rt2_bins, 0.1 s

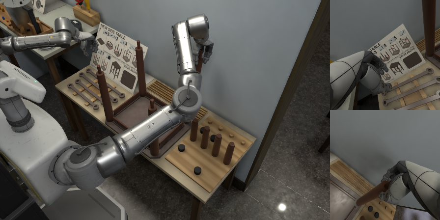R 815 -156 400, -20 -1 -98, 98 6 -20, 29, tips 15 27 134, 25 71 136, 6 72 136, -11 65 132. L 645 439 271, 0 0 -100, -100 0 0, 36, tips 14 -24 134, 25 -77 135, 6 -76 135, -11 -77 132. Base. Camera -103 -698 1218, 52 42 -74, 63 -78 0

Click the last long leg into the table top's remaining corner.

0 128 128 126 128 128 128 220 128 128 128 128 128 128 128 128 128 128 128 128 128 128 128 128 128 128 168 128 128 128 128 128 128 128 128 128 128 128 128 128 128 128
